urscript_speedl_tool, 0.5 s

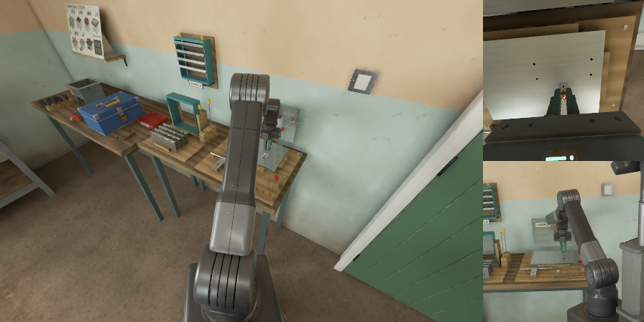R 132 632 788, 0 100 0, 86 0 -52, 9. Base. Camera 698, 0 68 74, 100 0 0

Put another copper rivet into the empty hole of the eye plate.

speedl(in_tool([0.007, 0.001, 0.011, 0.00, 0.00, 0.00]), a=5)
rq_move(255)
set_base([0.000, 0.000, 0.000])
